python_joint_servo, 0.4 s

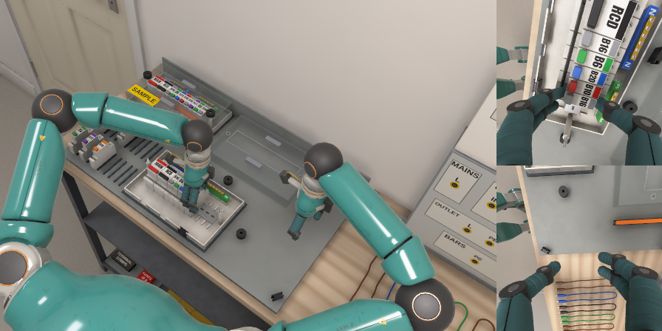R joints 145 89 -89 115 118 -97 73, 431 -253 188, 1 0 -100, 96 -28 1, 55, tips 0 -37 146, 12 36 147, -12 36 147. L joints 139 49 -95 101 -67 79 75, 472 30 79, -2 1 -100, 100 -3 -2, 44, tips 0 29 141, 12 -26 146, -12 -38 147. Torso joints 352. Base. Camera -137 -274 1126, 57 17 -80, 35 -93 6
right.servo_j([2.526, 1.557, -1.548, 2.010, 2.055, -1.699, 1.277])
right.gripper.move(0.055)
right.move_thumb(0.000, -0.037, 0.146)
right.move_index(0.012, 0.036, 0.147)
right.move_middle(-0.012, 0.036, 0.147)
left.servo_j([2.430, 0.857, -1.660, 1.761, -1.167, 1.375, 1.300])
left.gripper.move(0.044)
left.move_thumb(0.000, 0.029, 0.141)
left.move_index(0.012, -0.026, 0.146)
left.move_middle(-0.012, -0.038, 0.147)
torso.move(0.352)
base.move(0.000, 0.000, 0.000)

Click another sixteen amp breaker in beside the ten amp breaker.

right.servo_j([2.525, 1.557, -1.548, 2.011, 2.054, -1.697, 1.277])
right.gripper.move(0.056)
right.move_thumb(0.000, -0.036, 0.145)
left.servo_j([2.431, 0.857, -1.659, 1.764, -1.167, 1.374, 1.304])
left.move_thumb(0.000, 0.030, 0.142)
left.move_index(0.012, -0.028, 0.146)
left.move_middle(-0.012, -0.039, 0.147)
